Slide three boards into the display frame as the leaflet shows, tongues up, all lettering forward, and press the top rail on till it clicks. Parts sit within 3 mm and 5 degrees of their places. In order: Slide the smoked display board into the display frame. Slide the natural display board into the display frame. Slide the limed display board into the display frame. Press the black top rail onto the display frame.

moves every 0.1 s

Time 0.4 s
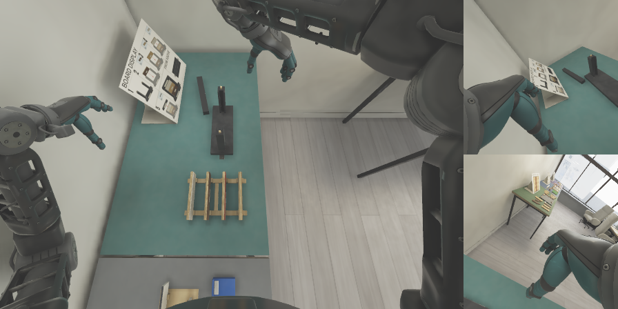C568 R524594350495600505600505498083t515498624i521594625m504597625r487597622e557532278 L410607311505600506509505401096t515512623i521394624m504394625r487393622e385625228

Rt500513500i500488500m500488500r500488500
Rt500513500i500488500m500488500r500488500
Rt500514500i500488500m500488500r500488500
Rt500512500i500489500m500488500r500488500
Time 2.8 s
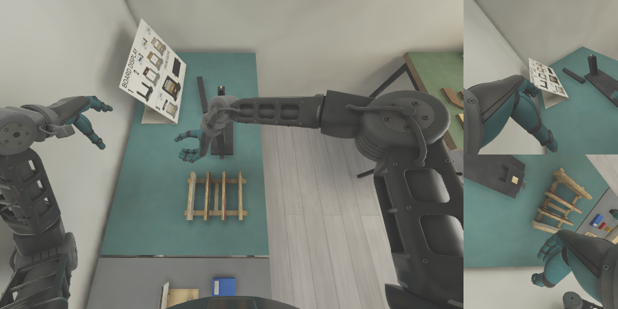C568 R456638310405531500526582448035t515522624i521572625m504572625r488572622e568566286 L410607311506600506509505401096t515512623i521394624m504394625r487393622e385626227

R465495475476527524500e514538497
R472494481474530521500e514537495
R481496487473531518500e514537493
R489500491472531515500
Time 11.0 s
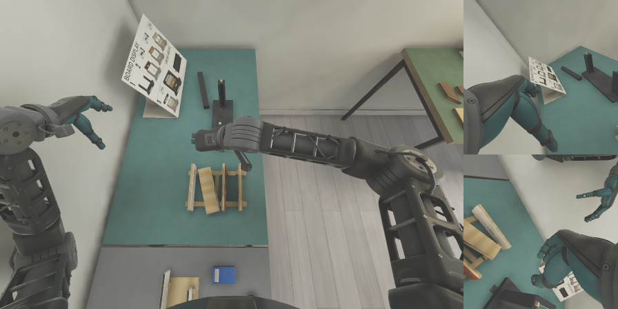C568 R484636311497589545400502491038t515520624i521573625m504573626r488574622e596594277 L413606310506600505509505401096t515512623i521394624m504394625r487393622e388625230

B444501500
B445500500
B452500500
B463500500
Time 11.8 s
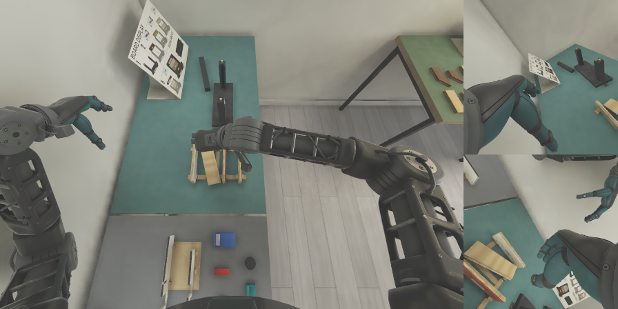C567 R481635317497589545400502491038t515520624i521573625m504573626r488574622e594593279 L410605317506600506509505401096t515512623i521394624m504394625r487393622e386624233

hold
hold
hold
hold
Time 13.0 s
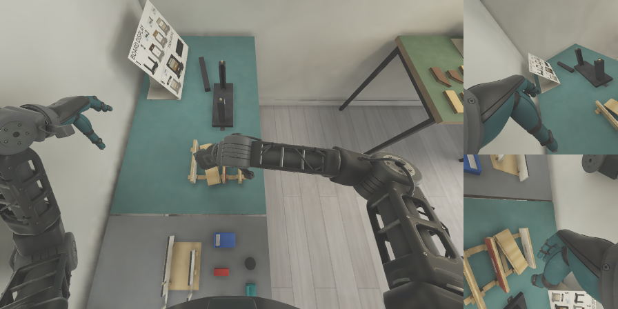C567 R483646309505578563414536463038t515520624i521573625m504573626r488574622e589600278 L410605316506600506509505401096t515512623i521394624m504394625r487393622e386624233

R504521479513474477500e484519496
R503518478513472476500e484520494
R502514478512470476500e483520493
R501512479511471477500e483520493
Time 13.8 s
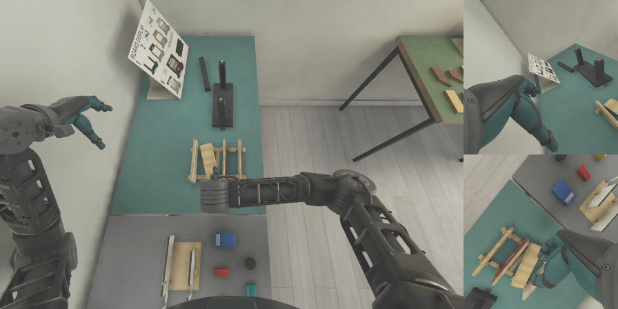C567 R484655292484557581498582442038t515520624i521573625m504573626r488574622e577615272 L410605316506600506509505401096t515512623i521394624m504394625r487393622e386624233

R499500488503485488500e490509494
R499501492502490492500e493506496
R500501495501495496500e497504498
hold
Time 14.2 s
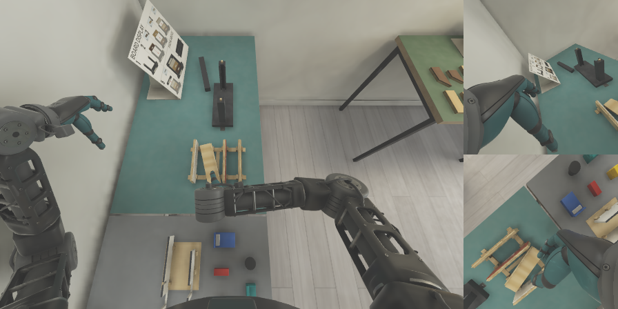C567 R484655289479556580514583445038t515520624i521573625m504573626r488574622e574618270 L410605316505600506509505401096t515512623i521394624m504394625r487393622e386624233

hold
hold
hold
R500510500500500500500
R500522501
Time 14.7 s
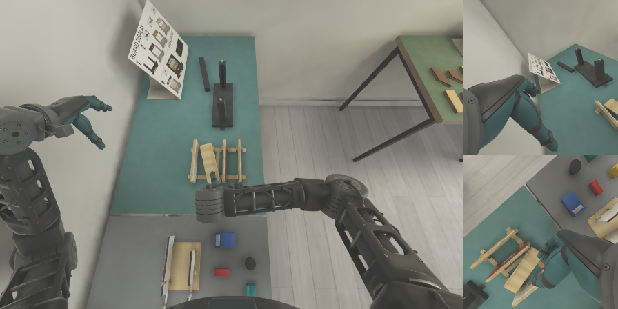C567 R484658289479556580514583445038t515520624i521573625m504573626r488574622e574619270 L410605316506600506509505401096t515512623i521394624m504394625r487393622e386624233

R501534500500499500500
R501541500
R501543500500499500500
R501541500500499500500
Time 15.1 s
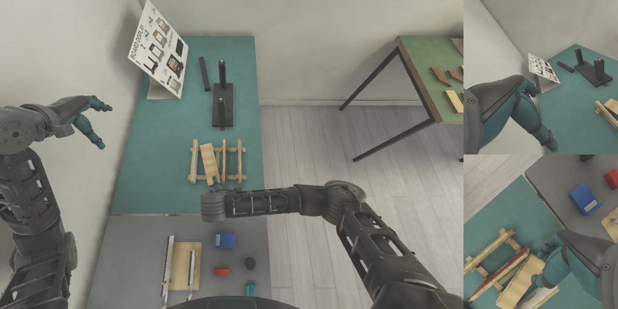C567 R484675289479556580515583446038t515520624i521573625m504573626r488574622e575622267 L410605316505600506509505401096t515512623i521394624m504394625r487393622e386624233

R501533500500499500500
R501522500
R500511500
hold
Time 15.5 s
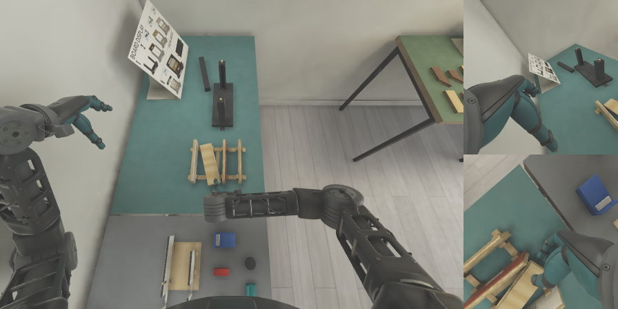C567 R484684289478556580515583446038t515520624i521573625m504573626r488574622e575625264 L410605316505600506509505401096t515512623i521394624m504394625r487393622e386624233

hold
hold
R499506504
R497512507
R496512509
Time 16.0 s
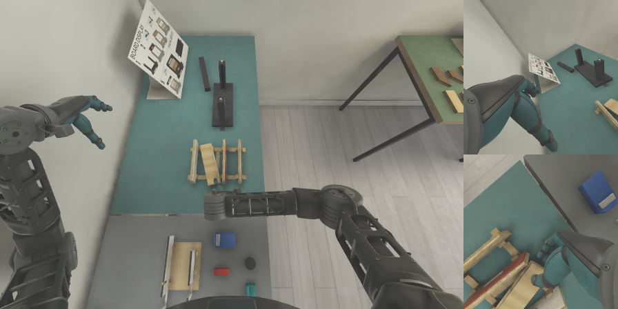C567 R484685291478556580515583446038t515520624i521573625m504573626r488574622e574625264 L410605316506600506509505401096t515512623i521394624m504394625r487393622e386624233

R496508510
R497504511
R498502511
R498501511m500503500
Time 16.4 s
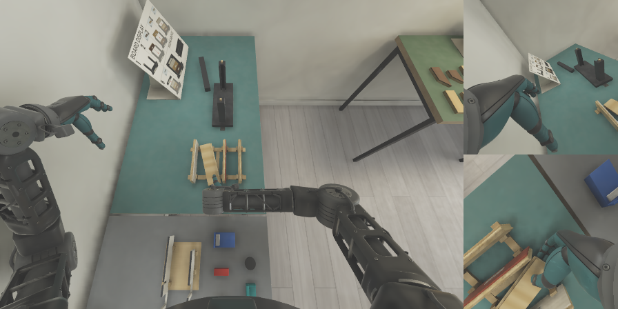C567 R482688295478557579515582445037t515520624i521573625m504571625r488574622e572625265 L410605316505600506509505401096t515512623i521394624m504394625r487393622e386624233

R498501510m500504500
R498501507
Rm500505501
hold
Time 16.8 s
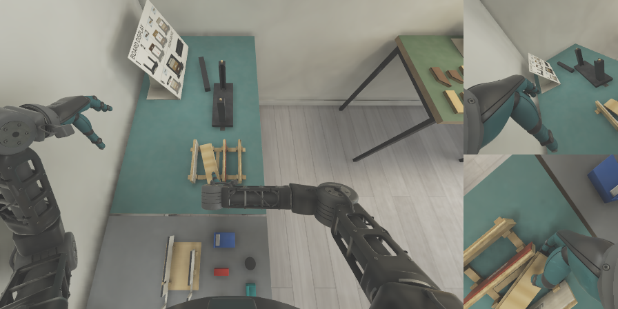C567 R481688298478557579515582445037t515520624i521573625m504571624r488574622e571624266 L410605316506600506509505401096t515512623i521394624m504394625r487393622e386624233

Rm500506502
Rt500505500i500495500m500499501r500495500
Rm500497501
Rt500504500i500495500m500496500r500495500
Rt500504500i500495500m500495500r500495500
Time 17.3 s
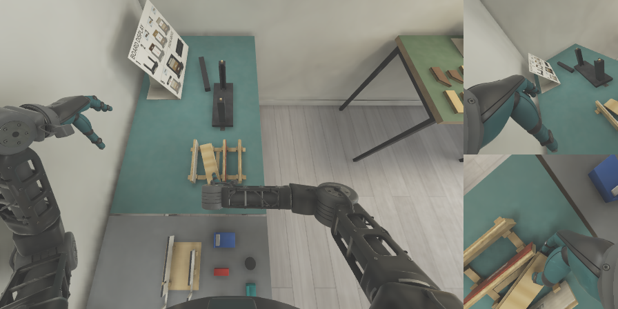C567 R481688298478557579515582445028t515525624i521568625m504568625r488569622e571624266 L410605316506600506509505401096t515512623i521394624m504394625r487393622e386624233

Ri500495500m500495500r500494500
Rt500504500i500495500m500495500r500494500
Rt500504500i500495500m500495500r500494500
Rt500504500i500495500m500495500r500494500
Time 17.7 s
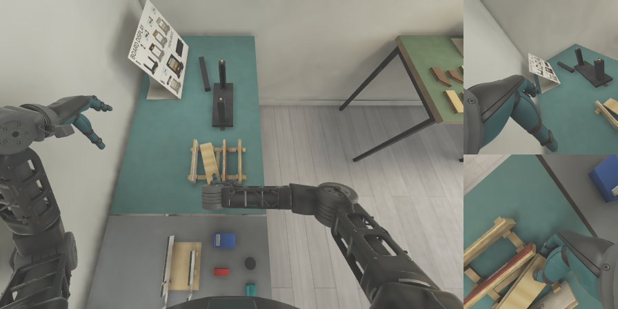C567 R481688298478556580515583446018t515529624i521562626m504562625r488562622e571624266 L410605316506600506509505401096t515512623i521394624m504394625r487393622e386624233

Rt500501500i500494500m500495500r500497500
Rt500499500i500500499m500495500r500500499
Rt500502500i500499500m500499500r500498499
Rt501516496i499492498m500497498
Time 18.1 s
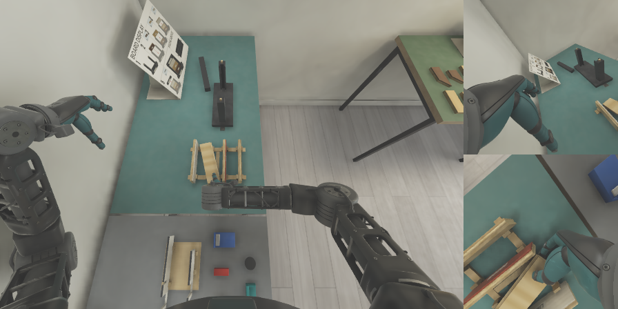C567 R481688298478556580515583446016t515528625i521560626m504558626r487560622e571624266 L410605316506600506509505401096t515512623i521394624m504394625r487393622e386624233

Rt502529490i499484494m500494496r500497499
Rt504536484i499479491m500490495r501495498
Rr501494498
R500495500501500500500
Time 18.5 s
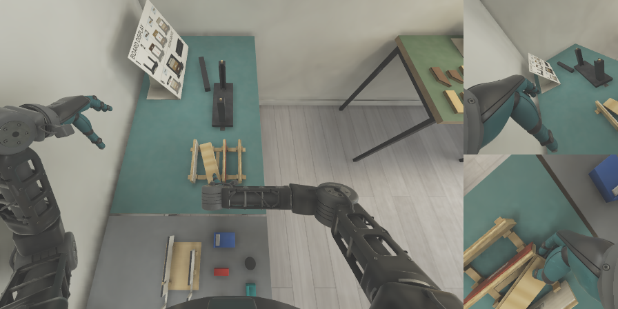C567 R481688298478556580515583446012t517531624i526556625m504558625r488560622e571624266 L410605316506600506509505401096t515512623i521394624m504394625r487393622e386624233

R500490500503500501500
R500489499505500502500
R500490499508500502500
R500490499510500502500
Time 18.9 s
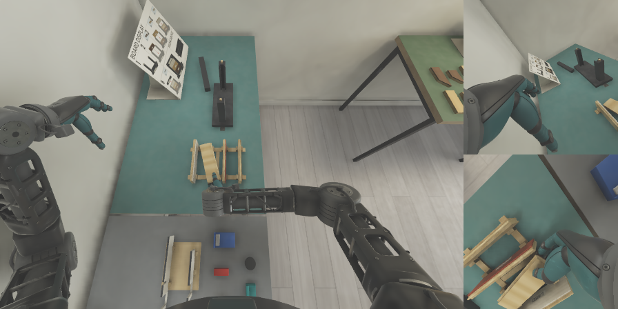C567 R481683298477546586512589456009t517532624i527555625m504556624r488558621e573624266 L410605316506600506509505401096t515512623i521394624m504394625r487393622e386624233

R500490500510500503500
R500490500510500503500i493482492r500495498
R500490500511500503500
R499489500511500503500
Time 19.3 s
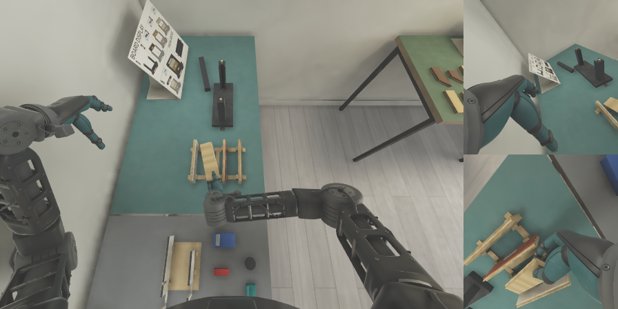C567 R481678299475531592508595470008t516531624i529552624m504555624r487557621e574624265 L410605316506600506509505401096t515512623i521394624m504394625r487393622e386624233

R500489500511500503500t504535484i491484492
R500486500511500503500
R500481500510500502500
R500472500506500501500
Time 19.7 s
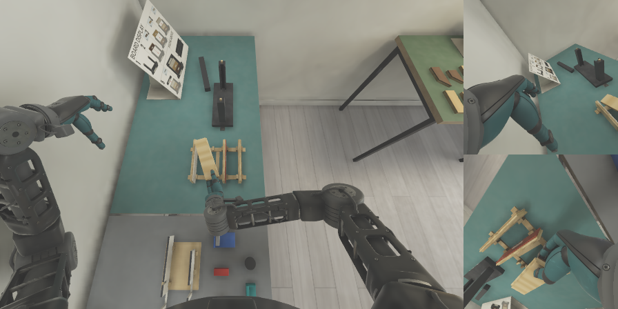C567 R481670298474516595505599484008t514532624i521555625m504555624r487555620e575624265 L410605316506600506509505401096t515512623i521394624m504394625r487393622e386624233

R500465501503500501500t507534484i498483492
R500468501
R500476500
R500487500t503532485i504482492
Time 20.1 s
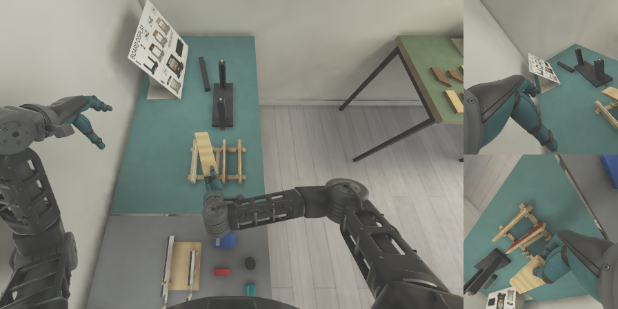C567 R481658299473515595504599486007t518534623i516557625m504555624r488553619e576621268 L410605316506600506509505401096t515512623i521394624m504394625r487393622e386624233

R500496500
Rt501531486i501480491
Ri497479490m501493497
R500500501
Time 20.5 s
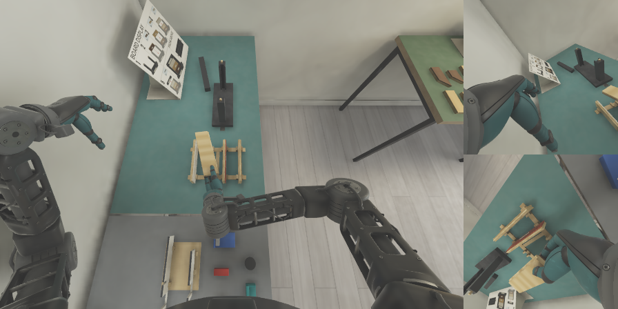C567 R481657299474515595504599486007t518534624i519557625m504555624r488554620e576621268 L410605316506600506509505401096t515512623i521394624m504394625r487393622e386624233

R505500504502498497500t500530486i502480491r500499500
R511500508504495493500
R516501511506493489500
R520501514507492487500
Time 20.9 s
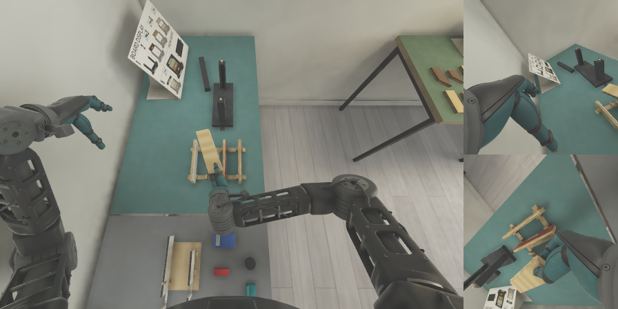C567 R486658302468512594517598493007t516534624i516557625m504555624r488553620e580618270 L410605316506600506509505401096t515512623i521394624m504394625r487393622e386624233

R520501515508491487500
R521501516508491487500
R521501515507491486500
R521500515507491486500t500530486r500499500
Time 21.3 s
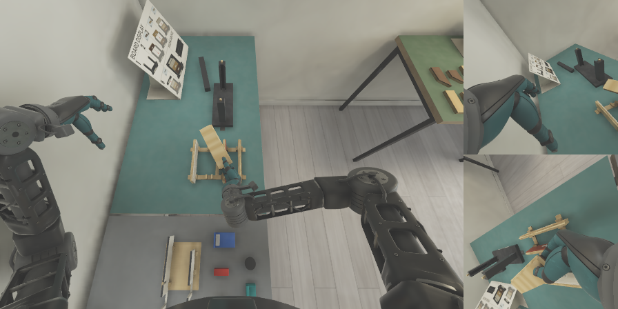C567 R495658309457510590537593508007t516534624i516557625m504555624r488553620e587611273 L410605316506600506509505401096t515512623i521394624m504394625r487393622e386624233

R520500516508491486500
R520501516508491486500
R521501515507491487500
R521500515507491487500t500530486i503479491r501498499
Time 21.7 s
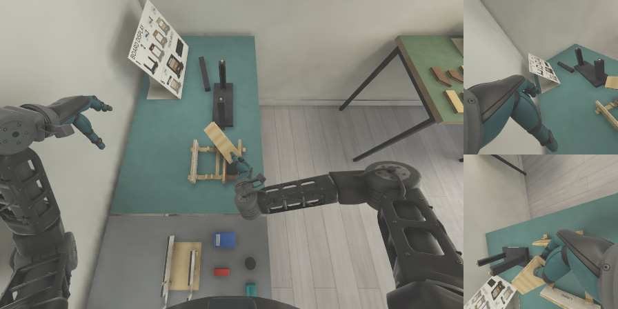C567 R503658315448510585551583522007t516534623i516557625m504555624r488553620e595603274 L410605316506600506509505401096t515512623i521394624m504394625r487393622e386624233

R521500515508491486500
R520501516509492487500
R520501516509491488500i496483492m500494497
R521501515510491488500
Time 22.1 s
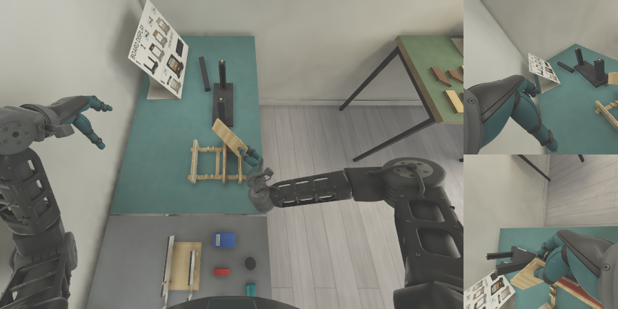C567 R511659322438511578562568539008t514532624i525554625m504556624r488556621e601597274 L410605316506600506509505401096t515512623i521394624m504394625r487393622e386624233

R522501516512491490500
R521501516513491491500
R521501516513491492500
R521501516513491492500t503532486r500494497e514498490
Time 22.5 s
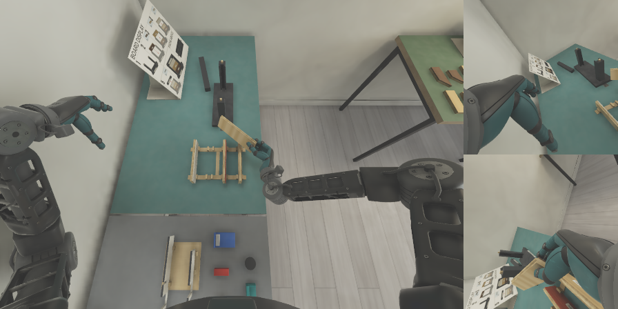C567 R521659329428506569563547562008t514532624i523555625m504556624r488556621e607593272 L410605316506600506509505401096t515512623i521394624m504394625r487393622e386624233

R521501515513491492500e515502487
R521502514513491492500e513501489
R521501515513491492500e512502489
R521501516514491492500t504532486i496483492m500494498r501495498e510504489
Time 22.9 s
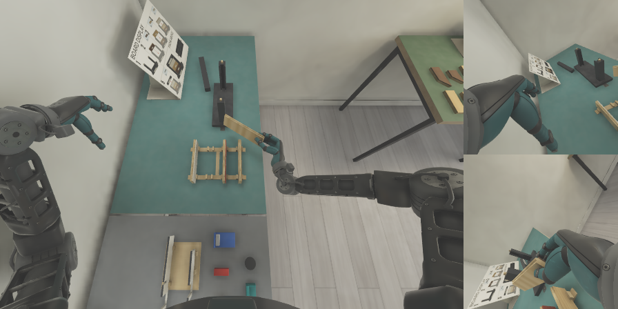C567 R530659336420502559558526577008t514532624i523555625m504556624r487555620e613593267 L410605316506600506509505401096t515512623i521394624m504394625r487393622e386624233

R521501516514491492500e507502493
R521501516513491492500e503500497
R520503516513491492500t506531486i504480491r500498499e501504497
R520508515513492493500e498509497
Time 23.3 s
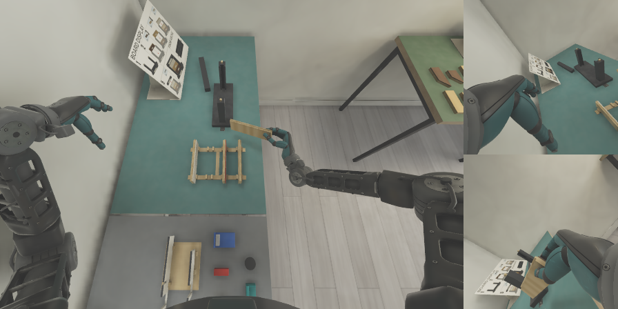C567 R539661342412502548548502588008t513533623i516557625m504556625r488553619e615594265 L410605316506600506509505401096t515512623i521394624m504394625r487393622e386624233

R517523513511493494500e488517502
R513535511508494495500
R506535506505497497500
R502526501
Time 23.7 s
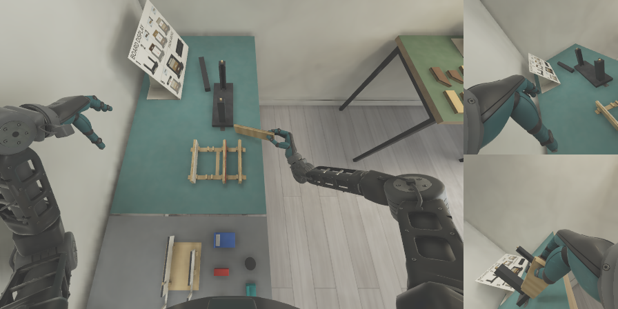C567 R543674346409502541541489591008t513533623i516557625m504556625r488553619e607603266 L410604316505600506509505401096t515512623i521394624m504394625r487393622e386624233

R501514500
R501505500
hold
hold
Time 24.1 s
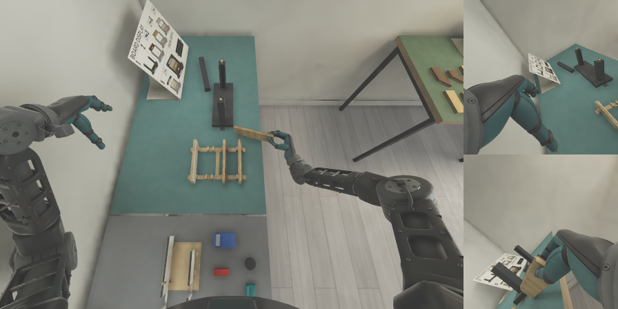C567 R543676346409502542541490590008t513533623i516557625m504556625r488553619e604606266 L410605316505600506509505401096t515512623i521394624m504394625r487393622e386624233

R500507500502499501500i503479490
R501514501505498501500
R500518500507497502500
R500518500507498502500i496483492
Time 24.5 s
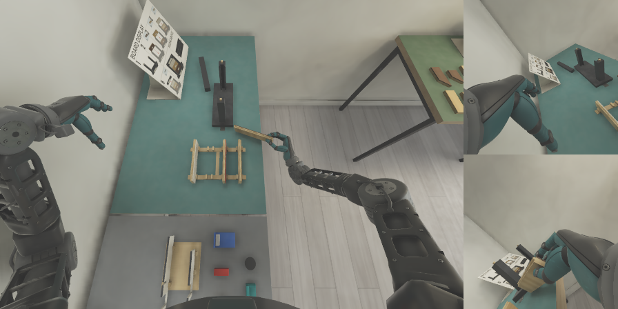C567 R544682346408497538538483591008t515533624i526555625m504556625r487556620e598613266 L410605316505600506509505401096t515512623i521394624m504394625r487393622e386624233

R501517500505499501500i494485493
R501515500503499501500
R500512500i495483492r501494497
R499509499i499481492
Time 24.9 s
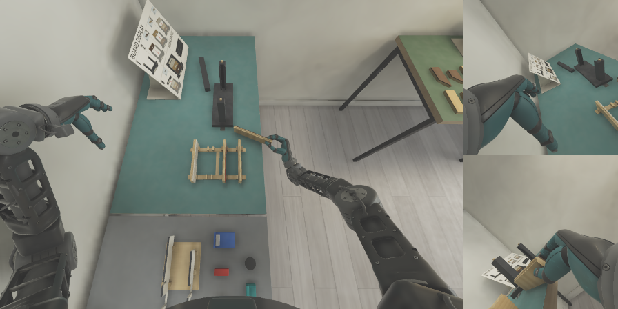C567 R544688346407494537537480591008t515533624i519557625m504556625r488554619e587622263 L410604316505600506509505401096t515512623i521394624m504394625r487393622e386624233

R500505500i500480491r500497499
hold
R500501500t501531486i494483492
Ri490485493r501494498
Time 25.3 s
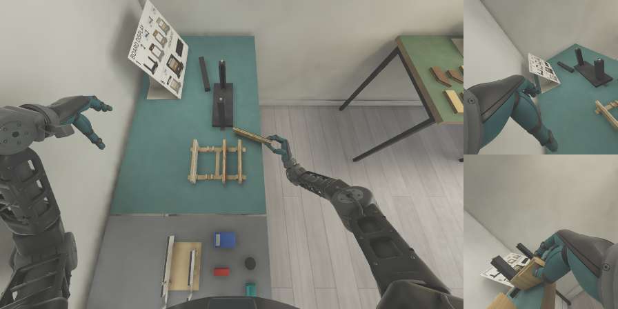C567 R544688346407494537537480591008t517533624i527556625m504556625r487556620e585623262 L410605316506600506509505401096t515512623i521394624m504394625r487393622e386624233

hold
R500502500497500501500i495481491
R500502500495500502500
R501502500494500503500t500528487i502478490m501493497r501496498
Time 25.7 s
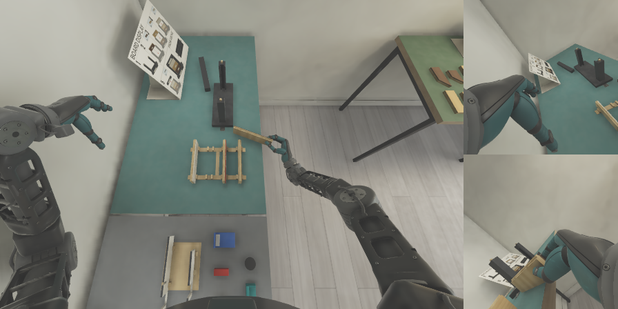C567 R544688346408494538538485591007t518535623i516558625m503556625r488553620e586622263 L410605316506600506509505401096t515512623i521394624m504394625r487393622e386624233

R500503500493500503500
R500503501492500502500
R500503501493499502500t498528487
R500503500493499502500
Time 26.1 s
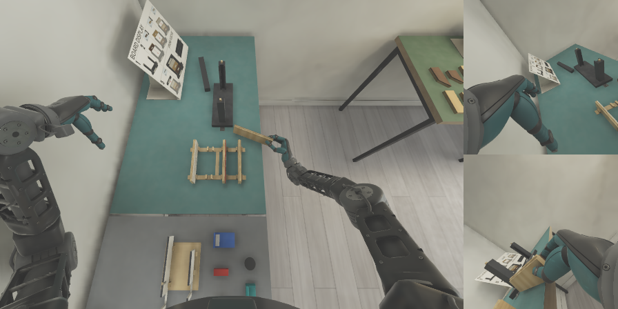C567 R544689347408494538538495592007t518535623i518558625m504556625r488553620e589620264 L410605316506600506509505401096t515512623i521394624m504394625r487393622e386624233

R499503500494500502500
Rt496528487
hold
hold
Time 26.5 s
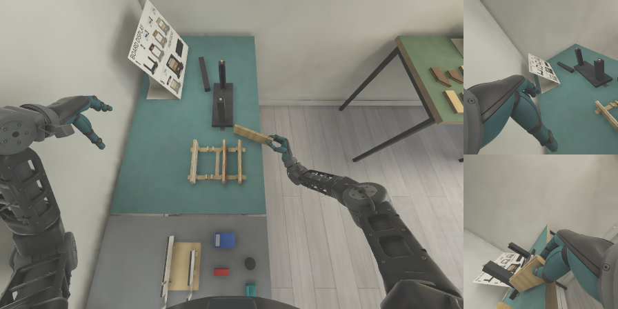C567 R545689347408494539539499592007t518535623i518558625m504556625r488553619e591619264 L410605316506600506509505401096t515512623i521394624m504394625r487393622e386624233

R498502498502499498500
R498501498505500495500
R497500497506500494500t495528488i502478490
R498500498506500494500
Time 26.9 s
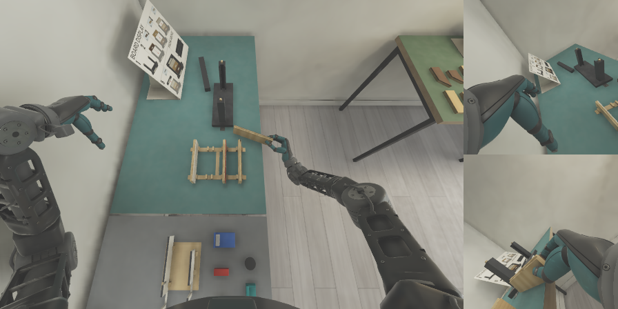C567 R544689347408497538538490592007t518534624i519557625m504556625r488553619e590619264 L410605316506600506509505401096t515512623i521394624m504394625r487393622e386624233

R498500498506500494500
R499499499506500495500t494529487i500479490
hold
Rt494529487i498481491m500494497
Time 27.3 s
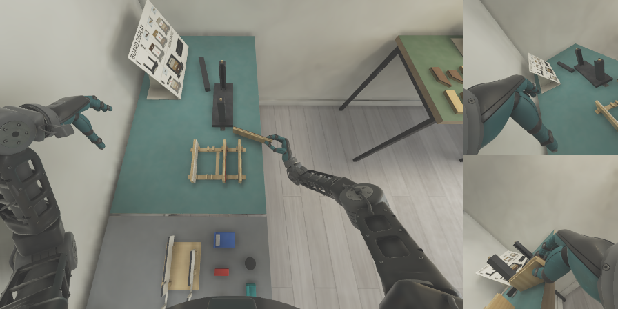C567 R544688347407499538537482591008t517533624i524556625m504556625r488554620e589620264 L410604316505600506509505401096t515512623i521394624m504394625r487393622e386624233

R500500500i496484493
Ri498481492
Rt497522491i502482492m501495498r500497499
R500501499t499508498i500494498m500498499r500499500
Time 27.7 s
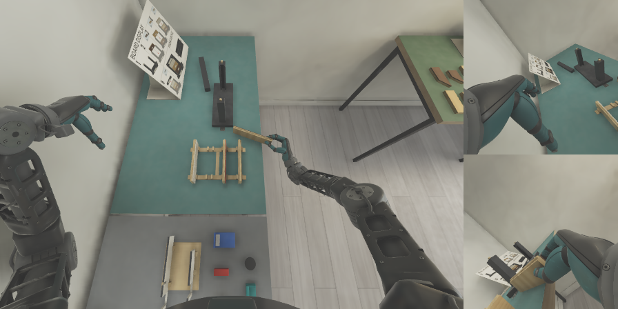C567 R544688347407499538537482591008t515533624i518557625m504556625r488553620e590620264 L410605316506600506509505401096t515512623i521394624m504394625r487393622e386624233

R500501500t500499500i500501500m500501500r500501500
Rt500497500i499503500m500503500r500503500
Rt499496500i499505500m500505500r500505500
Rt499486500i500516500m500517500r500514501
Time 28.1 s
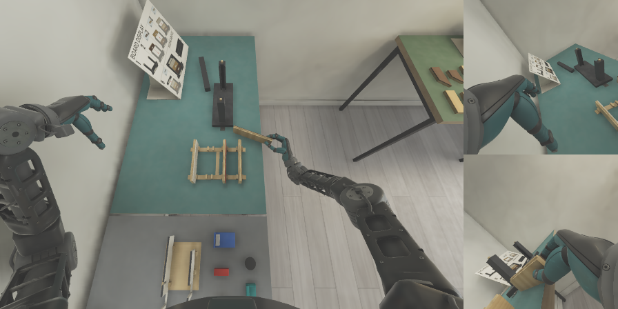C567 R544688347407499538537482591018t515529624i517562625m504561625r488558620e590620264 L410604316506600506509505401096t515512623i521394624m504394625r487393622e386624233

Rt500489500i502514500m500515500
Rt500493500i503508500m500509500r500513501
Rt500499500
R504500498
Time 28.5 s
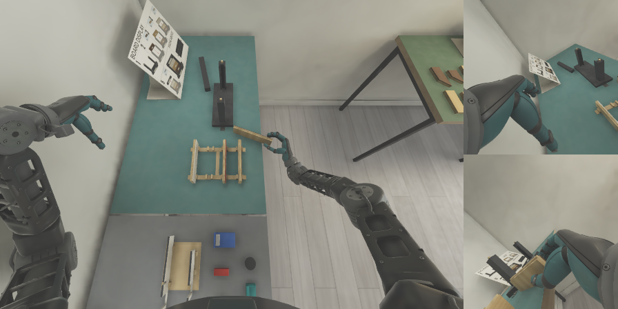C567 R544688347407499538537482591039t515520624i520574625m504573625r488573621e590620264 L410604316505600506509505401096t515512623i521394624m504394625r487393622e386624233

R512500495i501499500
R520500492
R523499491
R520491492
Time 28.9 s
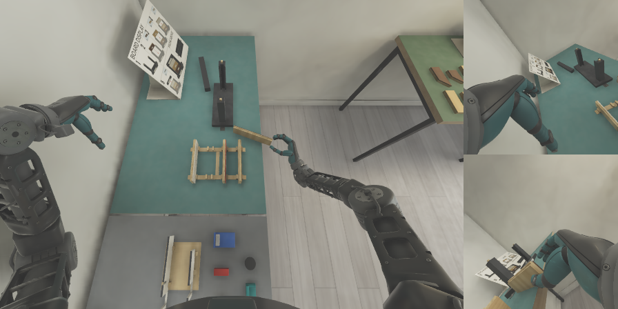C567 R551688344408499538538482591038t515520624i521573625m504573625r488573621e594618262 L410605316506600506509505401096t515512623i521394624m504394625r487393622e386624233

R515477494501499500500
R511464496
R507456498
R503459498
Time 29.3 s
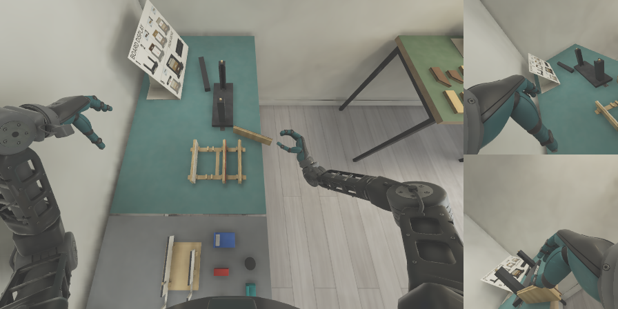C567 R556674342407499538537482591038t515520624i521573625m504573625r488573621e610606262 L410605316506600506509505401096t515512623i521394624m504394625r487393622e386624233

R501469499
R500481499
R500492500
hold
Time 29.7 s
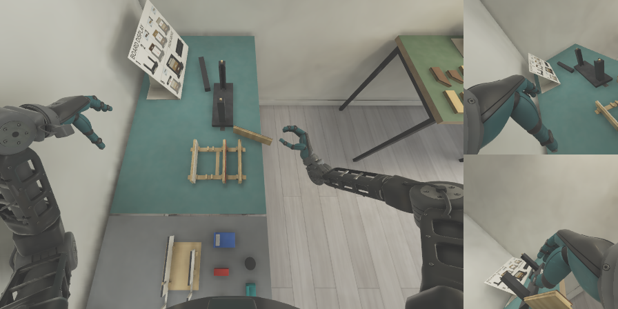C567 R557665342407499538537482591038t515520624i521573625m504573625r488573621e616599261 L410605316506600506509505401096t515512623i521394624m504394625r487393622e386624233

hold
hold
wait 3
R500501501
hold
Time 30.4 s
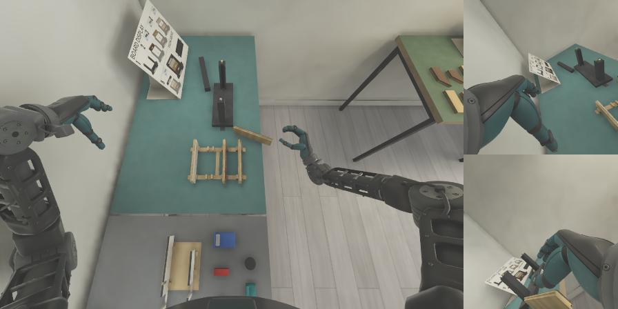C567 R557665342407499537537482591038t515520624i521573625m504573625r488573621e616599261 L410605316505600506509505401096t515512623i521394624m504394625r487393622e386624233

hold
hold
B504500500
B515500500
B530500500
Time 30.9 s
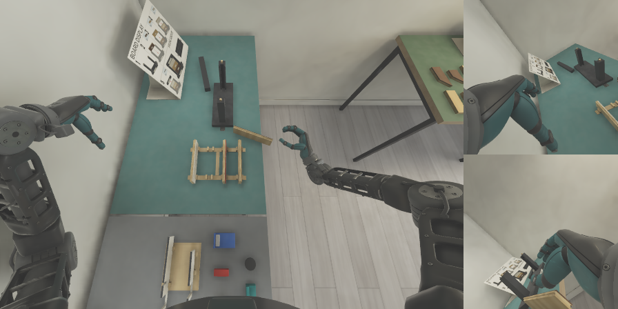C569 R558667339407499538537482591038t515520624i521573625m504573625r488573621e617600259 L412606314506600505509505401096t515512623i521394624m504394625r487393622e387624232

B544500500
B553500500
B556499500
B554499500
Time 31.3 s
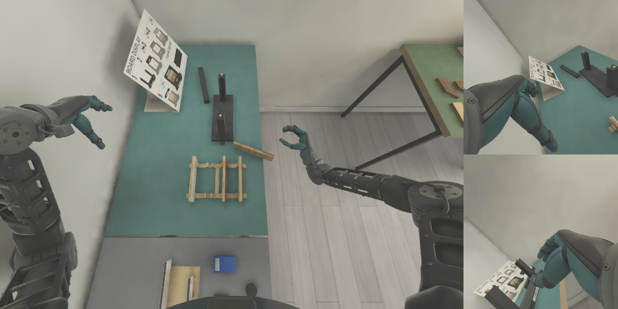C568 R558666344407499537537482591038t515520624i521573625m504573625r488573621e617600263 L411605318505600506509505401096t515512623i521394624m504394625r487393622e387624235

R501500499 B546500500
B534500500
B519500500
hold
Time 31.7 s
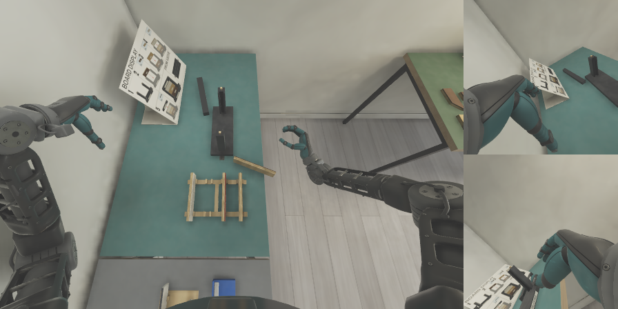C568 R556667338407499537537482591038t515520624i521573625m504573625r488573621e615601256 L410606312506600506509505401096t515512623i521394624m504394625r487393622e385625228

hold
hold
hold
hold
